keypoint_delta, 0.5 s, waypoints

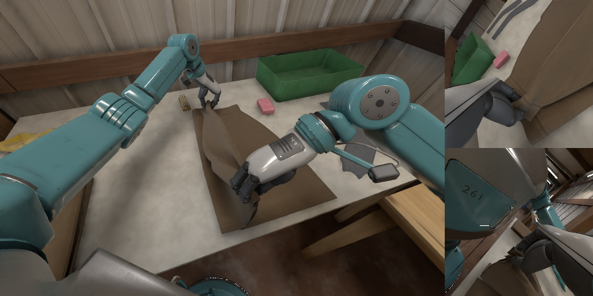R 53 302 140, -25 97 -8, -92 -26 -29, 0, tips 16 43 123, 22 58 126, 4 54 124. L -64 407 549, -28 96 1, -92 -26 -29, 0, tips 13 -43 123, 23 -57 125, 4 -57 125. Base. Head 20 50. Camera 456, 0 77 64, 100 0 0

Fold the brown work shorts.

R498499499505501501497499499t504531483i498475488m501490495 L498499500501500500501500500t506468482i497521490m501510494 B506493500
